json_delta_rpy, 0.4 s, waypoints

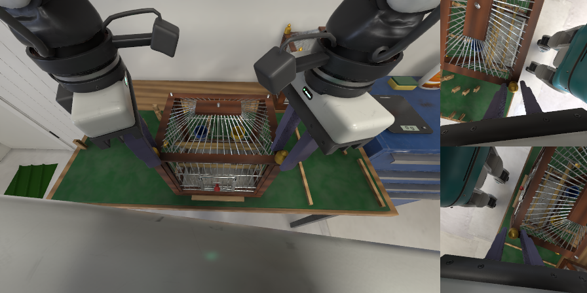R 307 -94 1080, 0 0 -100, 94 34 0, 34. L 282 163 1080, 0 0 -100, -86 -50 0, 34. Base. Head 7 57. Camera 139 8 1350, 54 7 -84, 12 -99 0

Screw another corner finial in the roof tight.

{"right": {"position": {"x": 0.0, "y": -0.3, "z": 0.1}, "rotation": {"roll": 0.0, "pitch": 0.4, "yaw": 48.1}}, "left": {"position": {"x": 1.0, "y": 0.1, "z": 1.0}, "rotation": {"roll": 0.0, "pitch": 0.0, "yaw": 48.1}}, "base": {"forward": 0.0, "left": 0.1, "turn_left": 0.0}, "head": {"pan": -0.1, "tilt": 0.0}}
